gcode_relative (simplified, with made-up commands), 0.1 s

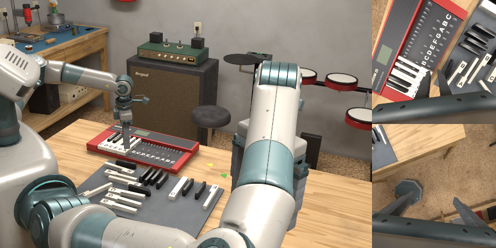R 387 -479 1273, 0 0 -100, 0 -100 0, 128. L 611 414 944, 1 0 -100, -45 -90 -1, 21. Base. Camera -162 -900 1776, 57 69 -44, 78 -63 2

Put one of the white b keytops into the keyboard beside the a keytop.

T2 G91 G1 X-10.3 Y-7.7 Z-0.9 A-0.3 B0.2 C-7.0 S21.4
